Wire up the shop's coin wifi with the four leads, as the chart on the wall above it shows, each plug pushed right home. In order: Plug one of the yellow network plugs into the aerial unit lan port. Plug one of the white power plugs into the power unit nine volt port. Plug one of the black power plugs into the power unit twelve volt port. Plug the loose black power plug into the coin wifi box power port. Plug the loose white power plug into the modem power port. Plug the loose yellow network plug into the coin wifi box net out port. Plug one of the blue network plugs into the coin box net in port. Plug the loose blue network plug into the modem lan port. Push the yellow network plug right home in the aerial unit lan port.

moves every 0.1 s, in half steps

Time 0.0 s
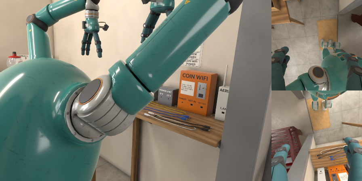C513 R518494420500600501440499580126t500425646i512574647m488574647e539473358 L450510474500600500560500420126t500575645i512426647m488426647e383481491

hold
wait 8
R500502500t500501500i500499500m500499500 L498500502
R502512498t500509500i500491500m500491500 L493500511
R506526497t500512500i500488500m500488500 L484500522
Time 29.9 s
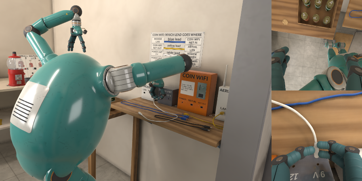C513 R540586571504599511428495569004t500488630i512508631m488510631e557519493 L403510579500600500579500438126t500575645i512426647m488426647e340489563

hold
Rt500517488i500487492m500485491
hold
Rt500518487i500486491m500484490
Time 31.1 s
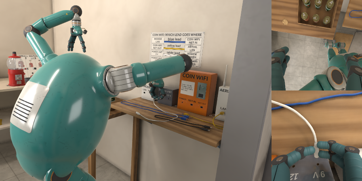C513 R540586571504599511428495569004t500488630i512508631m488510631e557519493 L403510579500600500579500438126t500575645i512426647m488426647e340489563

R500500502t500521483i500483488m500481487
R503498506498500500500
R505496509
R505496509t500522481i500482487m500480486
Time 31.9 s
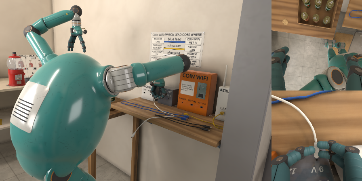C513 R542585574504599511428496569004t500488630i512508631m488510631e556519496 L403510579500600500579500438126t500575645i512426647m488426647e340489563

R505500507
R507500507500502500500t500524479i500480486m500478485
R511500509
R511500511
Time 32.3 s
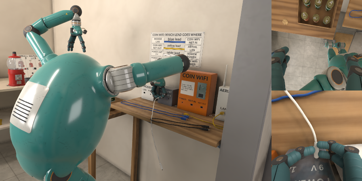C513 R543585575504599510428496570004t500488631i512508631m488510631e556520496 L403510579500600500579500438126t500575645i512426647m488426647e340489563

R513500511
R515500512
R519500514
R520500516
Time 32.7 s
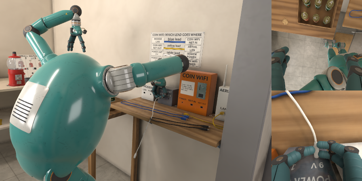C513 R544585576504599510428496569004t500488630i512508631m488510631e555520497 L403510579500600500579500438126t500575645i512426647m488426647e340489563

R519500514
R522500516e495496506
R522500518
Rt500525478i500479484m500477485
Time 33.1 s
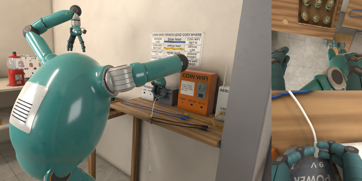C513 R544584576504600509428496569004t500488630i512508631m488510631e555520498 L403510578500600500579500438126t500575645i512426647m488426647e340489563

hold
hold
hold
hold
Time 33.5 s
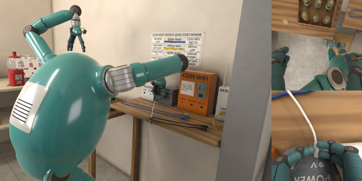C513 R544584576504600509428496569004t500488630i512508631m488510631e555519498 L403510578500600500579500438126t500575645i512426647m488426647e340489563

hold
hold
hold
hold
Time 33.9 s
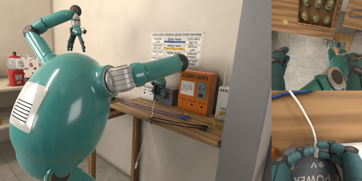C513 R544584576504600509428496569004t500488630i512508631m488510631e555519498 L403510578500600500579500438126t500575645i512426647m488426647e340489563

hold
hold
hold
hold
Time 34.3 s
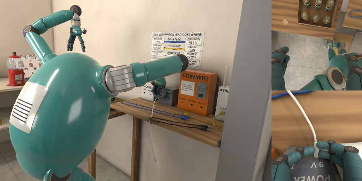C513 R544584576504600509428496569004t500488630i512508631m488510631e555519498 L403510578500600500579500438126t500575645i512426647m488426647e340489563

hold
hold
hold
hold
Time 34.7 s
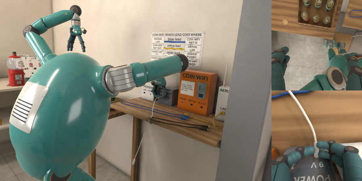C513 R544584576504600509428496569004t500488630i512508631m488510631e555519498 L403510578500600500579500438126t500575645i512426647m488426647e340489563

hold
hold
hold
hold
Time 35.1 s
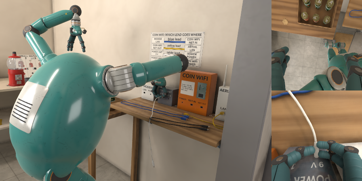C513 R544584576504600509428496569004t500488630i512508631m488510631e555519498 L403510578500600500579500438126t500575645i512426647m488426647e340489563

hold
hold
hold
hold
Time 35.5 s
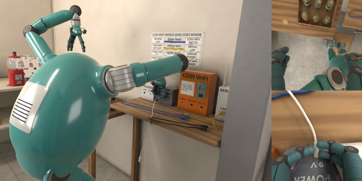C513 R544584576504600509428496569004t500488630i512508631m488510631e555519498 L403510578500600500579500438126t500575645i512426647m488426647e340489563

hold
hold
hold
hold
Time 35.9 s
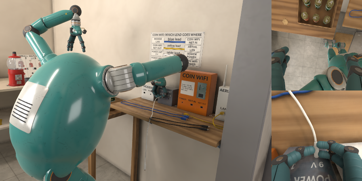C513 R544584576504600509428496569004t500488630i512508631m488510631e555519498 L403510578500600500579500438126t500575645i512426647m488426647e340489563

hold
hold
hold
hold
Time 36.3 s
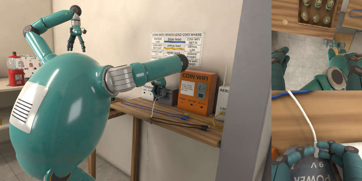C513 R544584576504600509428496569004t500488630i512508631m488510631e555519498 L403510578500600500579500438126t500575645i512426647m488426647e340489563

hold
hold
hold
hold
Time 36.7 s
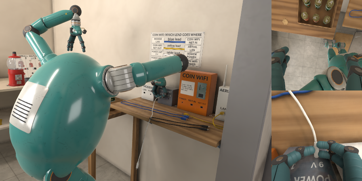C513 R544584576504600509428496569004t500488630i512508631m488510631e555519498 L403510578500600500579500438126t500575645i512426647m488426647e340489563

hold
hold
hold
hold
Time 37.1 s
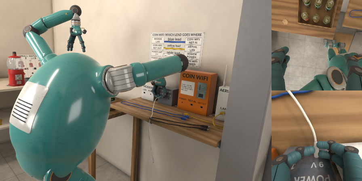C513 R544584576504600509428496569004t500488630i512508631m488510631e555519498 L403510578500600500579500438126t500575645i512426647m488426647e340489563

hold
hold
hold
hold
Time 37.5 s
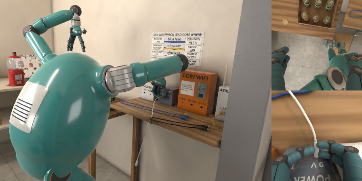C513 R544584576504600509428496569004t500488630i512508631m488510631e555519498 L403510578500600500579500438126t500575645i512426647m488426647e340489563

hold
hold
hold
hold
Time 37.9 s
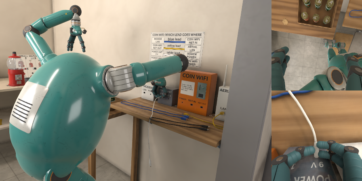C513 R544584576504600509428496569004t500488630i512508631m488510631e555519498 L403510578500600500579500438126t500575645i512426647m488426647e340489563

hold
hold
hold
hold
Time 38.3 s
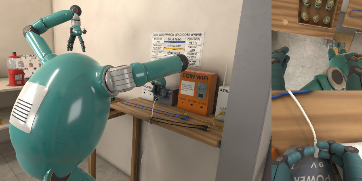C513 R544584576504600509428496569004t500488630i512508631m488510631e555519498 L403510578500600500579500438126t500575645i512426647m488426647e340489563

hold
hold
hold
hold
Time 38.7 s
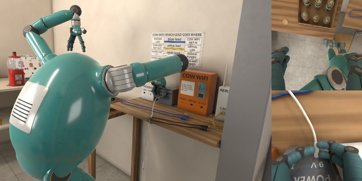C513 R544584576504600509428496569004t500488630i512508631m488510631e555519498 L403510578500600500579500438126t500575645i512426647m488426647e340489563

hold
hold
hold
hold
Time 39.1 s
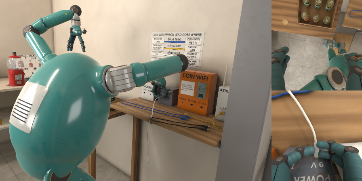C513 R544584576504600509428496569004t500488630i512508631m488510631e555519498 L403510578500600500579500438126t500575645i512426647m488426647e340489563

hold
hold
hold
hold
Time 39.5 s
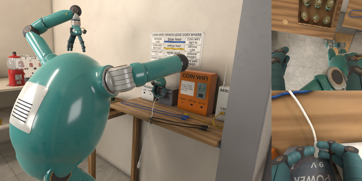C513 R544584576504600509428496569004t500488630i512508631m488510631e555519498 L403510578500600500579500438126t500575645i512426647m488426647e340489563

hold
hold
hold
hold
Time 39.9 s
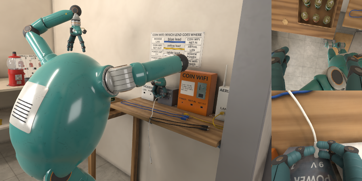C513 R544584576504600509428496569004t500488630i512508631m488510631e555519498 L403510578500600500579500438126t500575645i512426647m488426647e340489563

hold
hold
hold
hold
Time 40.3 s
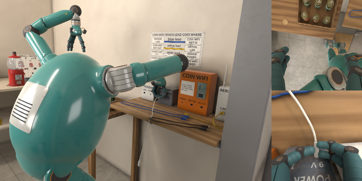C513 R544584576504600509428496569004t500488630i512508631m488510631e555519498 L403510578500600500579500438126t500575645i512426647m488426647e340489563

hold
hold
hold
hold
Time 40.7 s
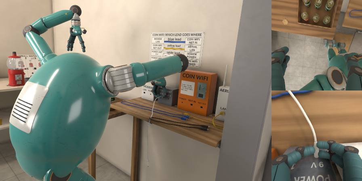C513 R544584576504600509428496569004t500488630i512508631m488510631e555519498 L403510578500600500579500438126t500575645i512426647m488426647e340489563

hold
hold
hold
hold
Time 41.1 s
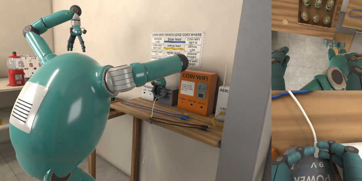C513 R544584576504600509428496569004t500488630i512508631m488510631e555519498 L403510578500600500579500438126t500575645i512426647m488426647e340489563

hold
hold
hold
hold
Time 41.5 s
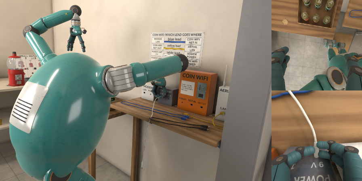C513 R544584576504600509428496569004t500488630i512508631m488510631e555519498 L403510578500600500579500438126t500575645i512426647m488426647e340489563

hold
hold
hold
hold
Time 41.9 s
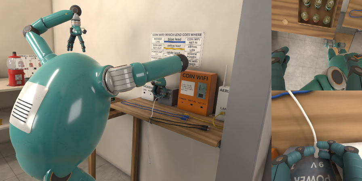C513 R544584576504600509428496569004t500488630i512508631m488510631e555519498 L403510578500600500579500438126t500575645i512426647m488426647e340489563

hold
hold
hold
hold
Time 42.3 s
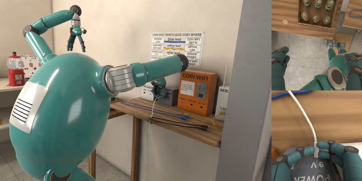C513 R544584576504600509428496569004t500488630i512508631m488510631e555519498 L403510578500600500579500438126t500575645i512426647m488426647e340489563

hold
hold
hold
hold
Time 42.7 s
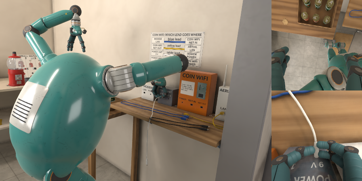C513 R544584576504600509428496569004t500488630i512508631m488510631e555519498 L403510578500600500579500438126t500575645i512426647m488426647e340489563

hold
hold
hold
hold
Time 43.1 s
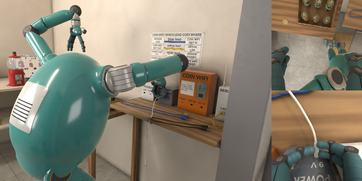C513 R544584576504600509428496569004t500488630i512508631m488510631e555519498 L403510578500600500579500438126t500575645i512426647m488426647e340489563

hold
hold
hold
hold
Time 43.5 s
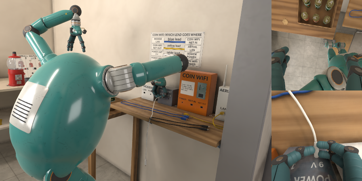C513 R544584576504600509428496569004t500488630i512508631m488510631e555519498 L403510578500600500579500438126t500575645i512426647m488426647e340489563

hold
hold
hold
hold
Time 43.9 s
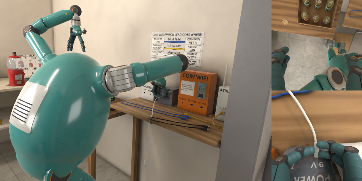C513 R544584576504600509428496569004t500488630i512508631m488510631e555519498 L403510578500600500579500438126t500575645i512426647m488426647e340489563

hold
hold
hold
R511500509t500525479i500480485m500478485
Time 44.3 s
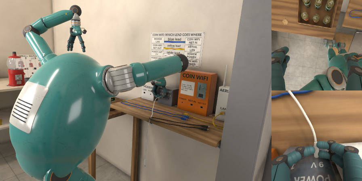C513 R544584576504599509428496569004t500488630i512508631m488510631e555519498 L403510578500600500579500438126t500575645i512426647m488426647e340489563

R502500500t500518486i500487490m500485490
R498500500t500504495i500501497m500498497
Rt500494499i500510499m500507499
Rt500492500i500511500m500509500
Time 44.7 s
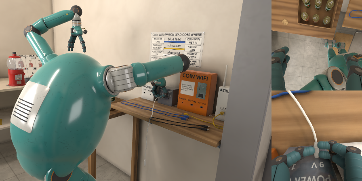C513 R544584576504599510429496570008t500486629i512512630m488512630e556519497 L403510579500600500579500438126t500575645i512426647m488426647e340489563

R498496500t500491501i500511501m500509501
R496488498t500495500i500505500m500505500
R493476491t500499500i500501500m500501500
R484470466500510500500
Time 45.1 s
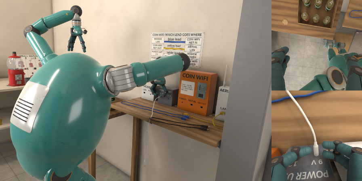C513 R543581574504599510429496570022t500480629i512519630m488519630e556518496 L403510579500600500579500438126t500575645i512426647m488426647e340489563

R482470440500520500500
R509482416500528500500e526474430
R541496402498536500500e530480411
R559502396498538500500e529490400
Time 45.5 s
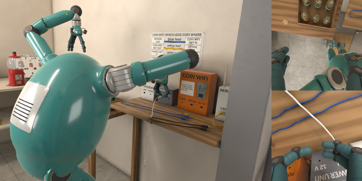C513 R545578558507599510444496583021t500480630i512518631m488518630e561513481 L403510579500600500579500438126t500575645i512426647m488426647e340489563

R563502398500538500500e523496398
R563500398500538500500e515496397
R561500398498538502500
R563500398498538502500
